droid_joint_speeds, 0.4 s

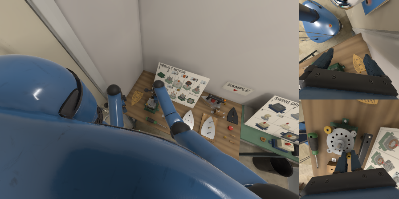R joints -42 30 60 0 -90 111, 474 138 104, 0 0 -100, 94 35 0, 16. L joints 32 -14 125 0 -111 -70, 298 351 157, 1 0 -100, 61 79 0, 94. Torso joints 817. Base. Camera 88 26 903, 41 19 -89, 42 -91 0

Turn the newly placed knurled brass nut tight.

[0.00, -0.01, 0.01, 0.01, 0.00, 2.15, 0.71, 0.00, 0.00, 0.00, 0.00, 0.00, 0.00, 0.00, 0.000, 0.000, 0.000, 0.000]
